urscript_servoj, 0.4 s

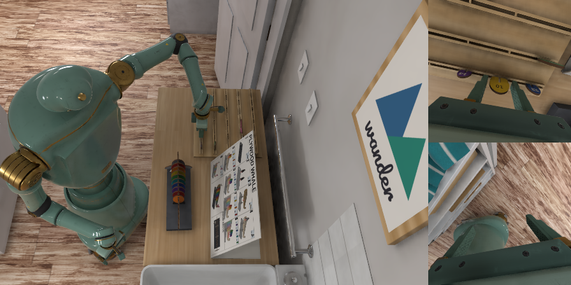R joints -4 5 -8 107 39 -112 45, 320 -221 610, 0 0 -100, 0 -100 0, 110. L joints 68 82 -74 122 106 -94 102, 378 384 845, -1 0 -100, 53 -85 0, 50. Torso joints 270. Base. Camera 842 -410 2200, -24 48 -85, 85 52 5
servoj([-0.0731, 0.0843, -0.1380, 1.8620, 0.6777, -1.9475, 0.7904]) # right
rq_move(0) # right
servoj([1.1793, 1.4331, -1.2884, 2.1380, 1.8501, -1.6444, 1.7729]) # left
rq_move(140) # left
set_torso([0.270])
set_base([0.000, 0.000, 0.0000])

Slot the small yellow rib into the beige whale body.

servoj([1.1770, 1.4360, -1.2881, 2.1377, 1.8456, -1.6357, 1.7669]) # left
rq_move(175) # left
set_base([0.000, 0.000, -0.0005])
